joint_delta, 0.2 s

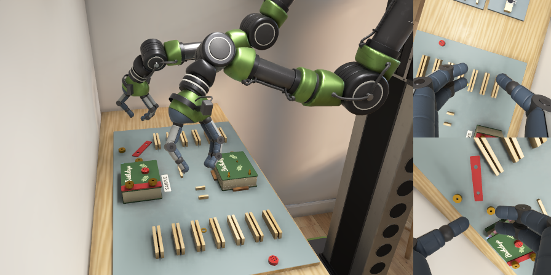R joints -3 30 58 155 55 42, 702 -230 971, 0 0 -100, -87 50 0, 32, tips 0 -25 129, 12 24 130, -12 23 130. L joints -8 14 96 148 75 9, 600 260 1086, -5 41 -91, 98 19 4, 39, tips 0 29 145, 12 -28 146, -12 -28 147. Torso joints 817. Base. Camera 726 867 1484, -21 -85 -48, -97 23 1

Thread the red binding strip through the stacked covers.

R507514480495491506497t500503499i500498500m500498500 L500499501500500500499t500499500i500500500m500500500 B500500500
